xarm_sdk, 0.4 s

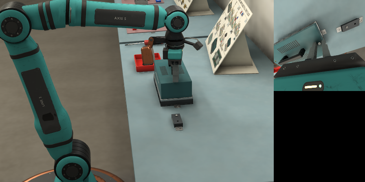R 457 -133 110, -1 0 -100, -54 -84 0, 17. Base. Camera -269 -1447 782, 36 83 -43, 91 -42 -5
arm.set_servo_cartesian([457.5, -133.4, 110.0, 179.9, 0.5, -32.7])
arm.set_gripper_position(134)
base.move(0.0, 0.0, 0.0)

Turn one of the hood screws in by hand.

arm.set_servo_cartesian([457.5, -133.4, 110.0, 179.9, 0.5, -33.1])
arm.set_gripper_position(3)
